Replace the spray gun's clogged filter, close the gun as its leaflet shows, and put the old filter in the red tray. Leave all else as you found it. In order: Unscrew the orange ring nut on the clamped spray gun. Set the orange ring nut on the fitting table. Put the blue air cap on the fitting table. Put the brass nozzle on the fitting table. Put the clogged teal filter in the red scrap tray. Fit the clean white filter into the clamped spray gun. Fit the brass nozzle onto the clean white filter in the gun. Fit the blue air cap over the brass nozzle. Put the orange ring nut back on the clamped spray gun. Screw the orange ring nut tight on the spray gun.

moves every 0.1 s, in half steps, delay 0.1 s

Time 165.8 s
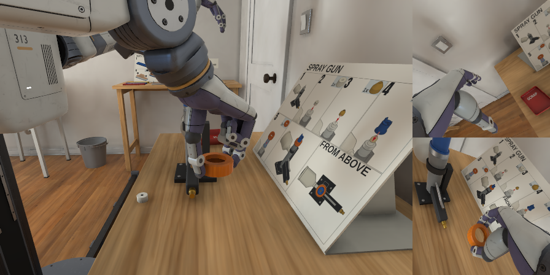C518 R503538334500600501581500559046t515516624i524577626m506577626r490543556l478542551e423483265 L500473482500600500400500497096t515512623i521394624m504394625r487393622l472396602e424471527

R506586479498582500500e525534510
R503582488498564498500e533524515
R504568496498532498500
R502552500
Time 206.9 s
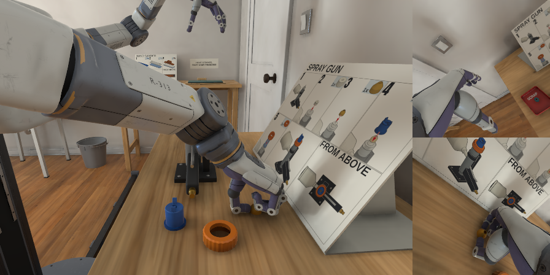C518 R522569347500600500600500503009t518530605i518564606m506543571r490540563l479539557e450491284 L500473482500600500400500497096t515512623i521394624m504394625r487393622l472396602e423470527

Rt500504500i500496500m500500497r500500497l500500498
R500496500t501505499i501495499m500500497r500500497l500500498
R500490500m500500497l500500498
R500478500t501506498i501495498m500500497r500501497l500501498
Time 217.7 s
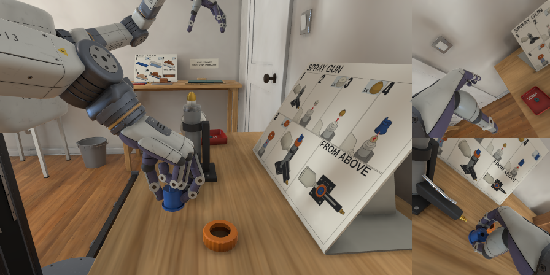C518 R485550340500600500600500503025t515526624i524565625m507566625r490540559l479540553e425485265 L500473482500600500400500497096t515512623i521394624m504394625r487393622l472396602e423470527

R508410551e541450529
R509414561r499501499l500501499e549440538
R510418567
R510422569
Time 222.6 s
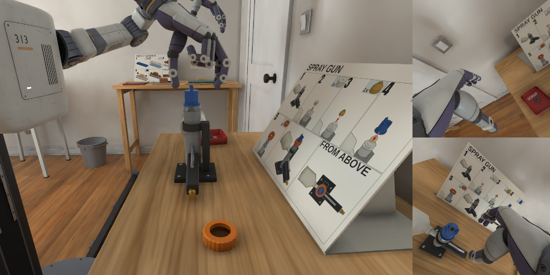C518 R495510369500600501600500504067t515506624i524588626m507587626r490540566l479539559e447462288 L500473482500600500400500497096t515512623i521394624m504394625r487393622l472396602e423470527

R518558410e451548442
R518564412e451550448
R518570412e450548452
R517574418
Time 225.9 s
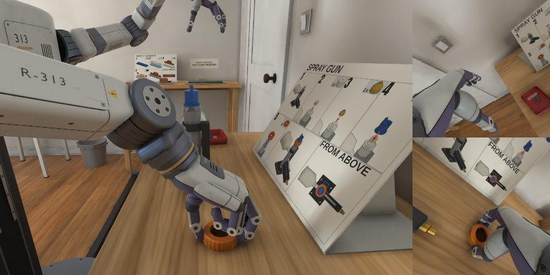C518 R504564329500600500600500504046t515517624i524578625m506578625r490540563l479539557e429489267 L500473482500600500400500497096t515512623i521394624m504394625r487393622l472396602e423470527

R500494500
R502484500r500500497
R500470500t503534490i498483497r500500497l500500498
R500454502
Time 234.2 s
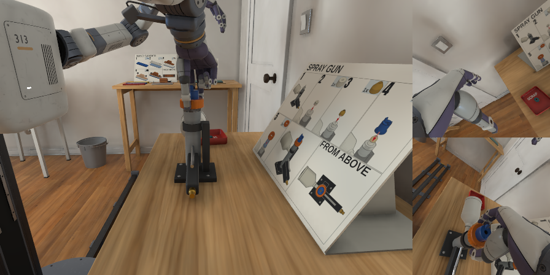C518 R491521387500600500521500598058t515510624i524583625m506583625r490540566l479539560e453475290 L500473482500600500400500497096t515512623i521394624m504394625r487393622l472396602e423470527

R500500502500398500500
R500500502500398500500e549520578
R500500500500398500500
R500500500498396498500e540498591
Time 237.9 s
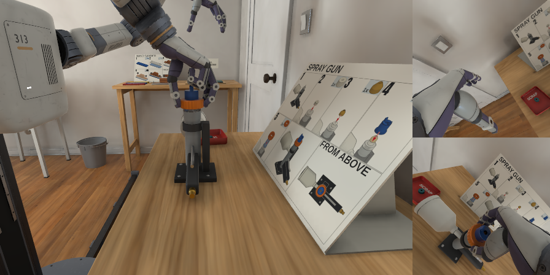C518 R491521387500600500598500517046t515516624i524577625m506577625r490543556l478542551e451449303 L500473482500600500400500497096t515512623i521394624m504394625r487393622l472396602e423470527

R500500500500604500500
R500500500498604500500e521482601
R500500502498602502500
R500500500500602500500e515498585
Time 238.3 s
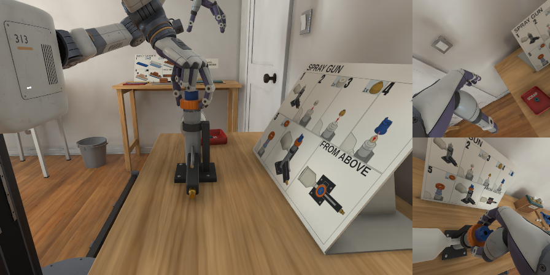C518 R491521387500600500583500445046t515516625i524577625m506577625r490543556l478542551e456444324 L500473482500600500400500497096t515512623i521394624m504394625r487393622l472396602e423470527

R500500500500604500500e511498577
R500500500500598500500
R500500502500564500500
R500500500500526502500
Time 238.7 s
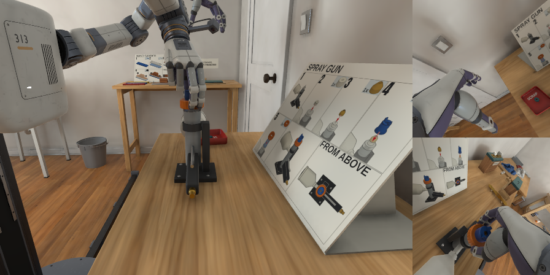C518 R491521387500600500532500405046t515516625i524577625m506577625r490543556l478542551e459444340 L500473482500600500400500497096t515512623i521394624m504394625r487393622l472396602e423470527

hold
hold
Rt504529493i498485497m500486496
Rt501511499i499494500m500494499
Rt500499500i500501500m500501500
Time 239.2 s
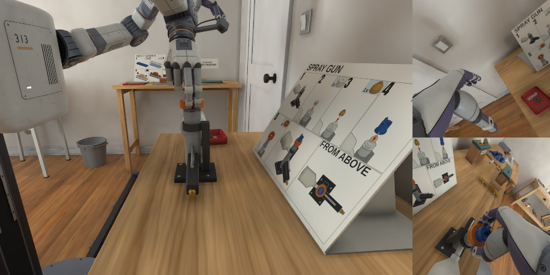C518 R491521387500600500513500401046t515516625i524577625m506577625r490543556l478542551e460445341 L500473482500600500400500497096t515512623i521394624m504394625r487393622l472396602e423470527

Rt499497500i500503500m500503500
Rt499496500i500505500m500505500
Rt500494500i500507500m500507500r500499502l500499501
Rt500496500i500504500m500504500r500498506l501498505
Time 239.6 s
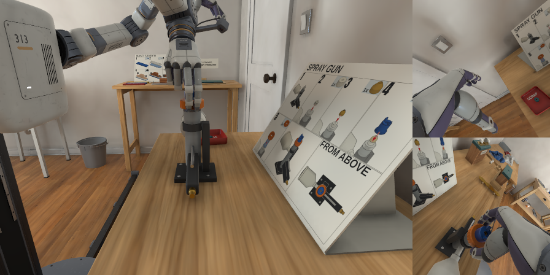C518 R491521387500600500513500401054t514512625i524581626m506581626r490543556l478542551e460445341 L500473482500600500400500497096t515512623i521394624m504394625r487393622l472396602e423470527

Rt500499500i500501500m500501500r500498504l500498504
R500500500500494500500t500501500r500497504l501498506
R500500500500462500500r500498504e491488485
R502500500500424498500t500501500i500499500l501499504
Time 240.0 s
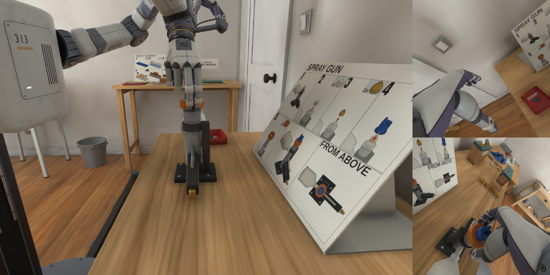C518 R491521387500600500517500402059t515510625i524584626m506583626r490540561l478539556e460445341 L500473482500600500400500497096t515512623i521394624m504394625r487393622l472396602e423470527

R500500500500402498500
R500498498500398500500r500500502e482488427
R500500498500398500500r500501501
R500500500500398500500r500501501e480506409
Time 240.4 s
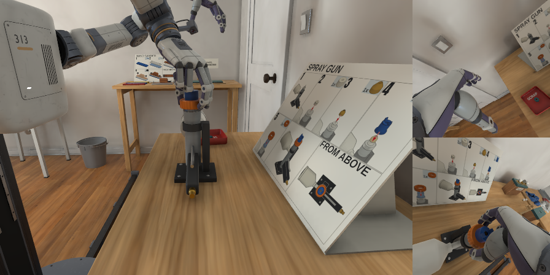C518 R491521387500600500577500436058t515510625i524583626m506583626r490539565l479539559e457442330 L500473482500600500400500497096t515512623i521394624m504394625r487393622l472396602e423470527

R498500500500398500500r500501501
R498500500500398500500e475528398
R500500498502400502500
R502500498502400502500e474544410
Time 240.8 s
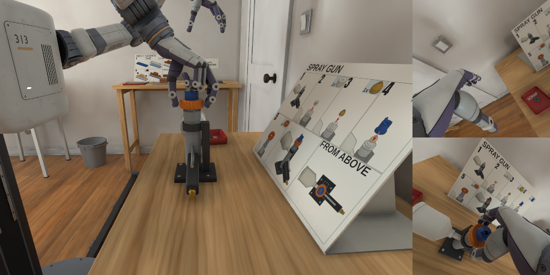C518 R491521387500600499600500507058t515510625i524583626m506583626r490540566l479539559e452446310 L500473482500600500400500497096t515512623i521394624m504394625r487393622l472396602e423470527

R502500498502406500500
R502500500502414500500
R502502500500420500500
R502500500500422500500
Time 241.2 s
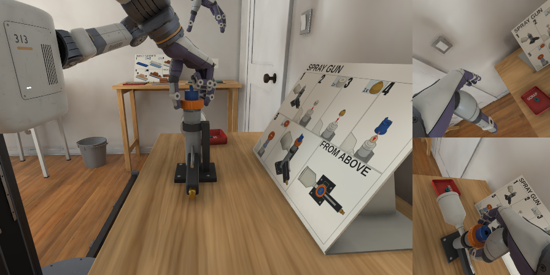C518 R491521387500600500573500568058t515510625i524583626m506583626r490540566l479539559e448455294 L500473482500600500400500497096t515512623i521394624m504394625r487393622l472396602e423470527

R502500500500424500500e516576477
R502500500500420500500e531606489
R502504498500412500500e537602507
R502502498500404500500
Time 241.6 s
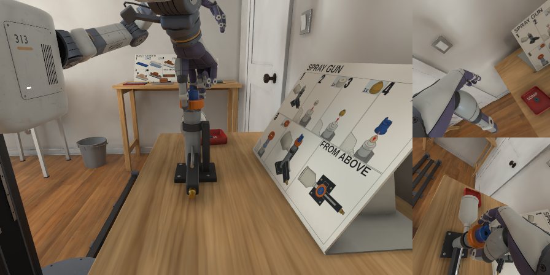C518 R491521387500600499532501595058t515510625i524583626m506583626r490540566l479539559e452471289 L500473482500600500400500497096t515512623i521394624m504394625r487393622l472396602e423470527

R500500502500400500500
R498500502500400500500
R498502502500398500500e549518578
R500502500500396500500
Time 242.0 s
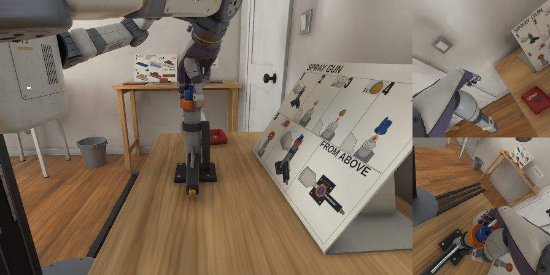C518 R491521387500600500453500588058t515510625i524583626m506583626r490540566l479539559e460483298 L500473482500600500400500497096t515512623i521394624m504394625r487393622l472396602e423470527

R502500500500398500500e540492589
R502500500498398498500
R500500502498396498500e526476590
R500500502498420498500e516470569
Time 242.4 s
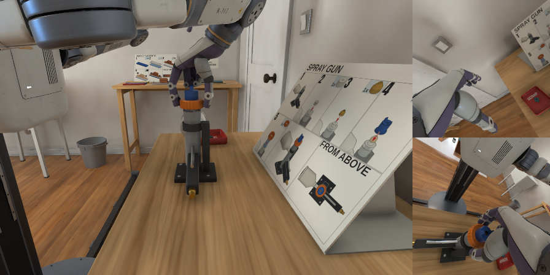C518 R491521387500600501405499531058t515510625i524583626m506583626r490540566l479539559e469484316 L500473482500600500400500497096t515512623i521394624m504394625r487393622l472396602e423470527

R502498500498462498500
hold
hold
hold
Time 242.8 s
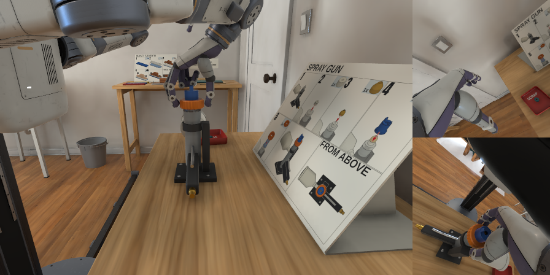C518 R491521387500600501400500505058t515510625i524583626m506583626r490540566l479539559e470480325 L500473482500600500400500497096t515512623i521394624m504394625r487393622l472396602e423470527

Rt500511500i500488500m500488500
hold
Rt500511500i500494500m500494500
Rt501505499i499497499m500497498
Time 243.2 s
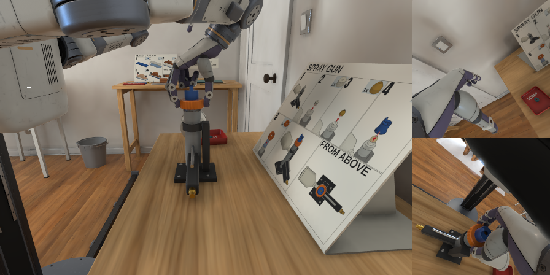C518 R491521387500600500400500505048t515514625i524577626m506577626r490540566l479539559e470480325 L500473482500600500400500497096t515512623i521394624m504394625r487393622l472396602e423470527

Rt502519496i498491498m500492497r500500498l500501498
Rt503531492i498484497m500485495r500500497l501500497
R500500500500522500500t503534490i498482496m500483494e494494482
R500500500500562500500t503535490i498480496m500481494r500500497l501500497
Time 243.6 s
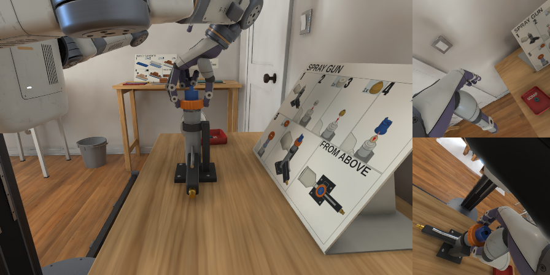C518 R491521387500600500400500507046t515516624i524577626m506577625r490540564l479539557e470480325 L500473482500600500400500497096t515512623i521394624m504394625r487393622l472396602e423470527

R500500500500592500500r500500497e477500424
R500500498500600500500l500500498
R500500498500602500500r500500497l500500498e462492411
R500500500502602500500
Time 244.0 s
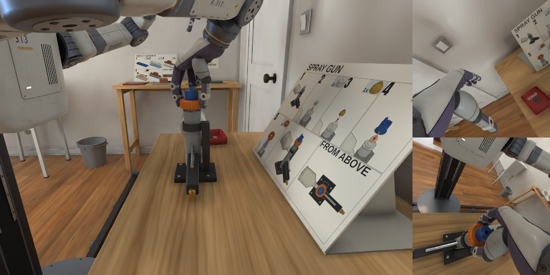C518 R491521387500600499425501566046t514516624i524577625m507577625r491540561l479539555e466480311 L500473482500600500400500497096t515512623i521394624m504394625r487393622l472396602e423470527

R500500500502604500500r500501497l500501498e451476420
R500500500500602500500
R500500500500598500500
R500500500502592498500t505535490m499482495r499501499l500501499e457446464
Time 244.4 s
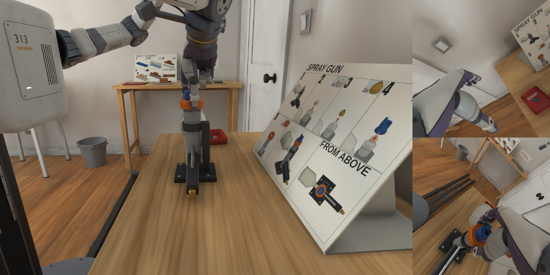C518 R491521387499600499491501600046t514516624i524576625m507577625r491541558l479540552e457475295 L500473482500600500400500497096t515512623i521394624m504394625r487393622l472396602e423470527

R500500500502586498500e461424485
R500500500500582500500
R500500500500578500500r500501499l500501499
R500500500500576500500
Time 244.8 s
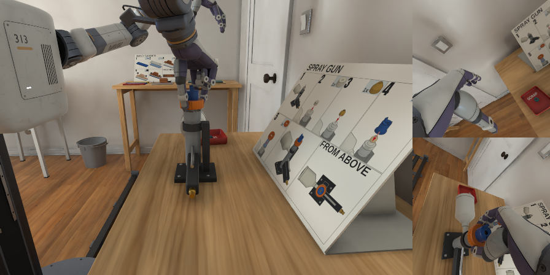C518 R491521387500600500551500586046t514516624i524577626m506577625r490541557l478541552e449461291 L500473482500600500400500497096t515512623i521394624m504394625r487393622l472396602e423470527

R500500500500578500500e502464528
R500500500500580500500
R500500500500588500500
R500500500500598500500
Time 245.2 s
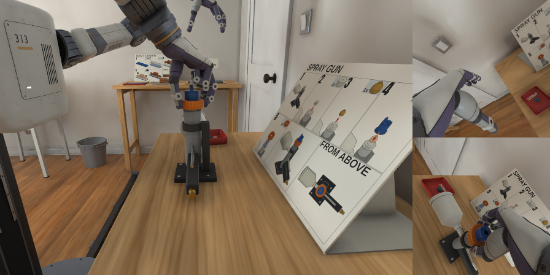C518 R491521387500600500589500545046t515516624i524577626m506577625r490542556l478542551e448452296 L500473482500600500400500497096t515512623i521394624m504394625r487393622l472396602e423470527

R500500502500602500500e524456592
R500500502500604500500
R500500500500604500500e523472604
R500500500500604500500
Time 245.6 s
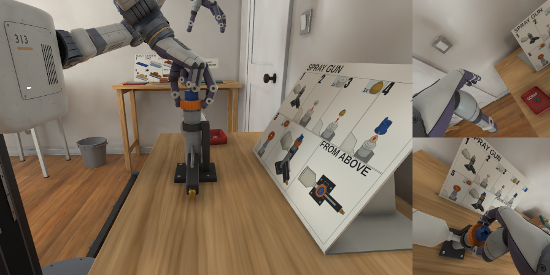C518 R491521387500600500596500472046t515516624i524577626m506577625r490542556l478542551e453444314 L500473482500600500400500497096t515512623i521394624m504394625r487393622l472396602e423470527

R500500500500602502500e518492593
R500500500500602502500
R500500500500602500500
R500500500500600500500
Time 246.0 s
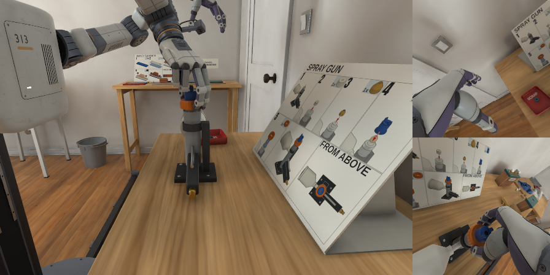C518 R491521387500600500551500414046t515516625i524577626m506577625r490542556l478542551e457442333 L500473482500600500400500497096t515512623i521394624m504394625r487393622l472396602e423470527

R500500500500568500500
R500500500500528500500
hold
hold
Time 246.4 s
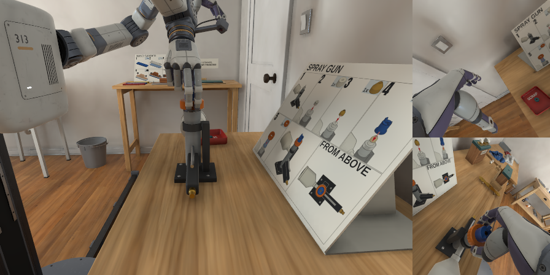C518 R491522387500600500512500401046t515516625i524577626m506577625r490542556l478542551e460445341 L500473482500600500400500497096t515512623i521394624m504394625r487393622l472396602e423470527

Rt503529493i498484497m500485496r500501499
Rt501513498i499493499m500494499
Rt500499500i500501500m500501500r500499500
Rt500497500i500503500m500503500r500499500
Rt500496500i500505500m500505500
Rt500494500i500507500m500507500r500499502l500499503
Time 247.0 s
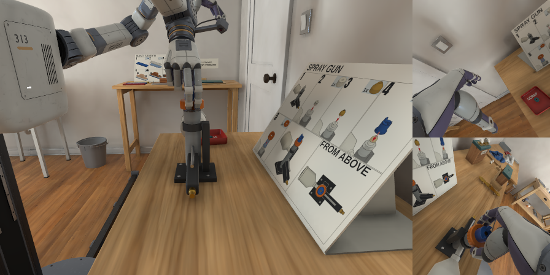C518 R491521387500600500513500401051t515513625i524579626m506579626r490542556l478542551e460445341 L500473482500600500400500497096t515512623i521394624m504394625r487393622l472396602e423470527

Rt500496500i500504500m500505500r500499506
Rt500499500m500501500r500499505l501498506
R500500500500496500500i499499500
R500500500500466500500r500501504l500500503e491488491
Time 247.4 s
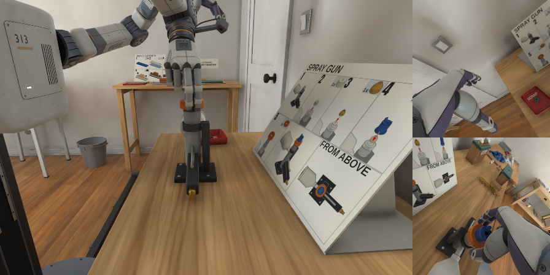C518 R491522387500600500513500401060t515509625i524584626m506584626r490541561l479540555e460445341 L500473482500600500400500497096t515512623i521394624m504394625r487393622l472396602e423470527

R500500500500426500500t500501500l500500502
R500500500500404500500l500500502
R500498500500400500500r500500502e482488431
R500500498500398500500
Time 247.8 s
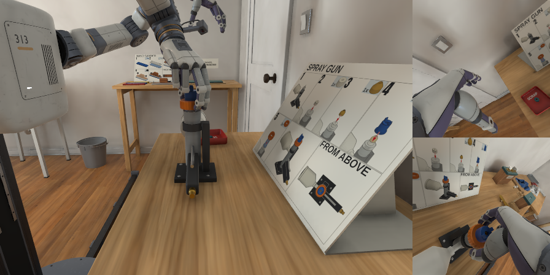C518 R491522387500600500562500422058t515510625i523583626m506583626r490541564l478540558e457443334 L500473482500600500400500497096t515512623i521394624m504394625r487393622l472396602e423470527

R500500500500398500500r500499501l500499501e480504409
R500500500500400500500
R498500500500398500500e477526400
R498500498502398500500
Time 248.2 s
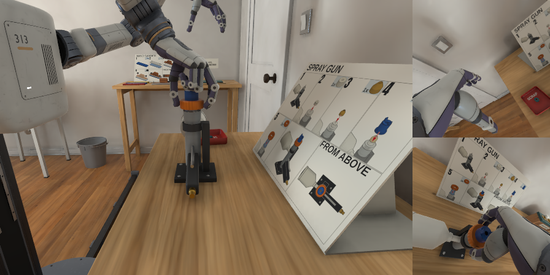C518 R491521387500600500599500486058t515510625i523583626m506583626r490541566l478539560e454444316 L500473482500600500400500497096t515512623i521394624m504394625r487393622l472396602e423470527

R500500498502400500500e474544408
R502502498500406500500
R502502500500416500500
R502500500502422502500
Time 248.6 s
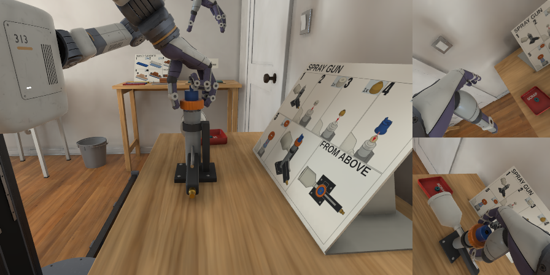C518 R491521387500600499584500555058t515510625i523583626m506583626r490540566l478539560e449452297 L500473482500600500400500497096t515512623i521394624m504394625r487393622l472396602e423470527

R502500500502424502500
R502500500500424500500e516578475
R502500500500422498500e529604485
R502502498500416500500
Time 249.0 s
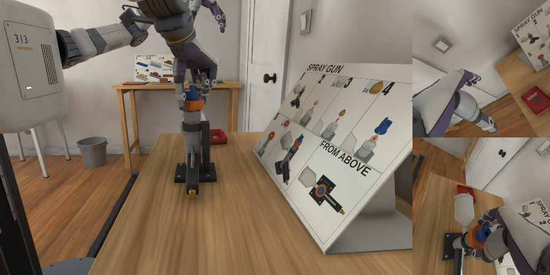C518 R491521387500600500541500591058t515510625i523583626m506583626r490540566l478539560e450464290 L500473482500600500400500497096t515512623i521394624m504394625r487393622l472396602e423470527

R502502498500410500500
R500502500500404500500
R498502502500400500500e545532558
R500500502500398500500
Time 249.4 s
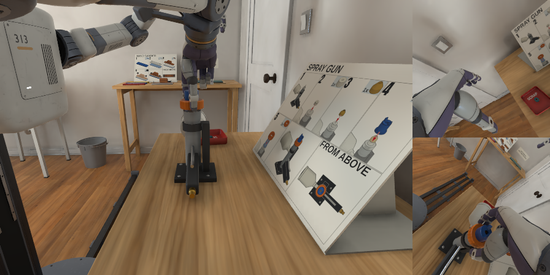C518 R491522387500600500476500597058t515510625i523583626m506583626r490540566l478539560e457480294 L500473482500600500400500497096t515512623i521394624m504394625r487393622l472396602e423470527

R500500502500396500500e547510584
R500500500500396500500
R500500500500398498500
R500502500498398498500e530494590
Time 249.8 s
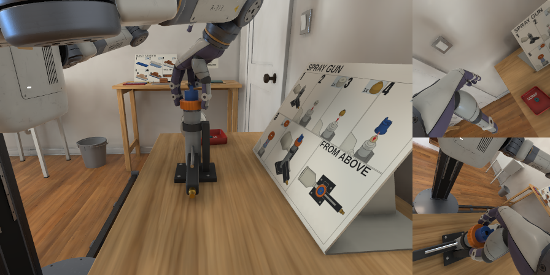C518 R491521387499600501415499553058t515510625i523583626m506583626r490540566l478539560e466483310 L500473482500600500400500497096t515512623i521394624m504394625r487393622l472396602e423470527

R502502500498410498500e519468577
R502500500498448498500
R500498500498482498500
hold
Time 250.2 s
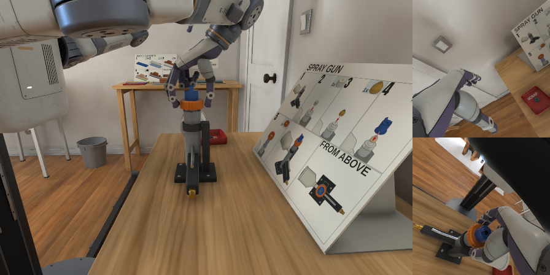C518 R491521387500600501400500505058t515510625i523583626m506583626r490540566l478539560e470480324 L500473482500600500400500497096t515512623i521394624m504394625r487393622l472396602e423470527

hold
hold
Rt500502500i500498500m500497500
Rt500512500i500489500m500488500
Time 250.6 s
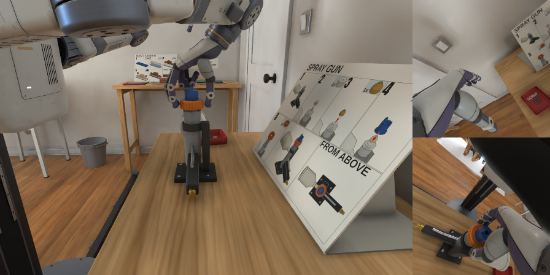C518 R491521387500600500400500505058t515510625i523583626m506583626r490540566l478539560e470480325 L500473482500600500400500497096t515512623i521394624m504394625r487393622l472396602e423470527

Ri500489500
Rt500506499i500498499m500498499
Rt501517497i499495499m500495497r500500498l501501498
Rt503530492i499489497m500489495r500500497
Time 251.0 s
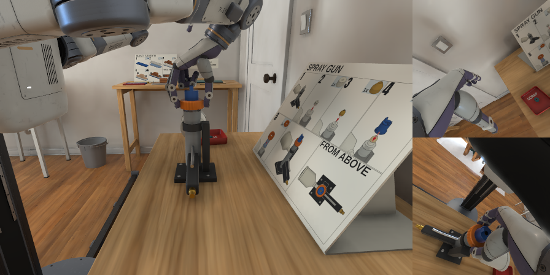C518 R491521387500600500400500505049t515514625i524578626m506577626r490540566l478539560e470480325 L500473482500600500400500497096t515512623i521394624m504394625r487393622l472396602e423470527

R500500500500502500500t503533491i499485497m500486495l501501497
R498500500500530500500t503535490i499482496m500482495r500500497
R498498498500570500500r500500497l500500498e485498443
R498498498500596500500i498482497l500500498
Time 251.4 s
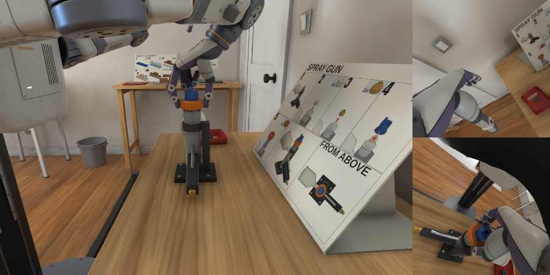C518 R491522387500600500402500520046t514516624i524577625m506577625r490541562l479540557e470480323 L500473482500600500400500497096t515512623i521394624m504394625r487393622l472396602e423470527

R498500498500602500500t504535490r500500497l500500498e466494411
R500500500502604500500
R500500500502604500500t506535490r499500497l500501498e454484414
R500500500502604500500
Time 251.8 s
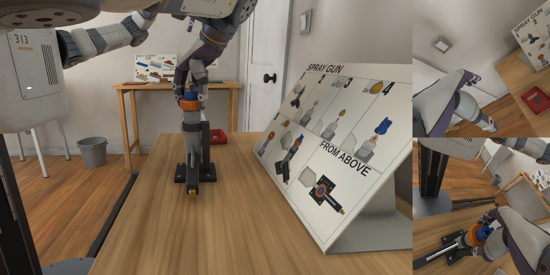C518 R491522387500600499442501581046t513516624i524577625m506577625r491540559l479540554e464479306 L500473482500600500400500497096t515512623i521394624m504394625r487393622l472396602e423470527

R500500500500602500500e450464434
R498500500500598500500t506535490r500501498l500501498
R498500500502592498500e455438468
R498500500502586498500
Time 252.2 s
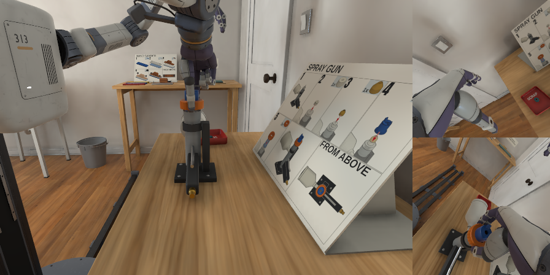C518 R491522387500600499511501599046t514516624i524577625m506577625r490541557l478541552e454472292 L500473482500600500400500497096t515512623i521394624m504394625r487393622l472396602e423470527

R498500500500580500500r500502499e470424505
R498500500500576500500
R498500502500576500500
R498500502500578500500e505466530
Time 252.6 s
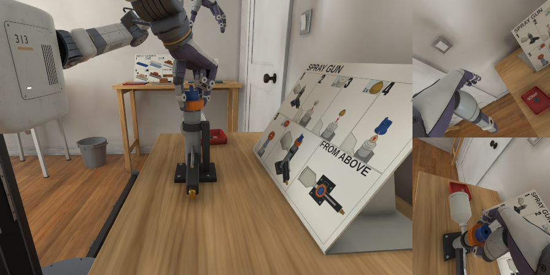C518 R491522387500600500564500577046t514516624i524577625m506577625r490543556l478542551e448457292 L500473482500600500400500497096t515512623i521394624m504394625r487393622l472396602e423470527

R498500502498580500500
R498500502498588500500
R498500502498598498500
R500500502498604498500e527458598
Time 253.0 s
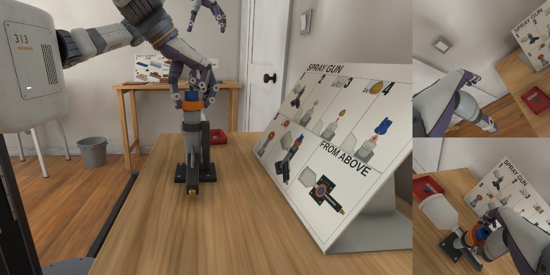C518 R491522387499600501597501525046t515516624i524577625m506577625r490543556l478542551e450450300 L500473482500600500400500497096t515512623i521394624m504394625r487393622l472396602e423470527

R500500502498604500500
R500500502498602500500e523472606
R500500502498604500500
R500500502498604500500
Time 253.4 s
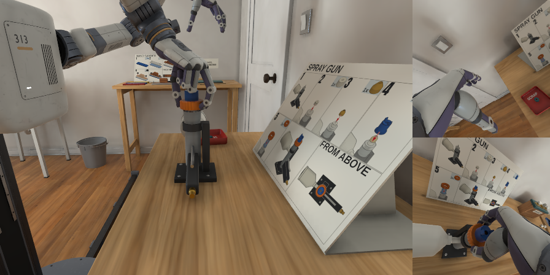C518 R491522387500600501587501451046t515516624i524577625m506577625r490543556l478542551e455443320 L500473482500600500400500497096t515512623i521394624m504394625r487393622l472396602e423470527

R502500502498602500500e517504585
R502500502498604500500
R502500502498596500500
R502500500498560502500
